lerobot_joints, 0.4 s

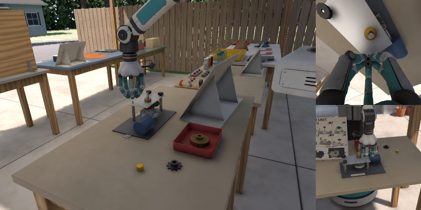R joints -15 60 67 0 53 -86, 713 178 133, 0 0 -100, -19 98 0, 21, tips 0 -19 146, 17 -5 146, 10 14 146, -11 15 146, -18 -6 146. Torso joints 832. Camera 44 775 438, 61 -70 -37, -76 -65 -3
{"j1.pos": -15.1, "j2.pos": 59.6, "j3.pos": 66.7, "j4.pos": 0.2, "j5.pos": 53.4, "j6.pos": -85.9, "grip.pos": 13, "thumb_x.pos": 0.0, "thumb_y.pos": -18.7, "thumb_z.pos": 145.9, "index_x.pos": 17.1, "index_y.pos": -5.4, "index_z.pos": 146.2, "middle_x.pos": 10.4, "middle_y.pos": 14.5, "middle_z.pos": 146.0, "ring_x.pos": -10.7, "ring_y.pos": 15.4, "ring_z.pos": 146.0, "little_x.pos": -18.0, "little_y.pos": -5.8, "little_z.pos": 145.8, "t1.pos": 831.9}

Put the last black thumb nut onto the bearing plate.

{"j1.pos": -15.2, "j2.pos": 60.0, "j3.pos": 66.5, "j4.pos": 0.2, "j5.pos": 53.1, "j6.pos": -85.7, "grip.pos": 4, "thumb_x.pos": 0.0, "thumb_y.pos": -6.9, "thumb_z.pos": 139.6, "index_x.pos": -0.5, "index_y.pos": -0.5, "index_z.pos": 135.4, "middle_x.pos": 0.6, "middle_y.pos": 0.2, "middle_z.pos": 136.5, "ring_x.pos": -0.8, "ring_y.pos": 1.0, "ring_z.pos": 136.5, "little_x.pos": -1.8, "little_y.pos": 1.0, "little_z.pos": 136.6, "t1.pos": 831.9}
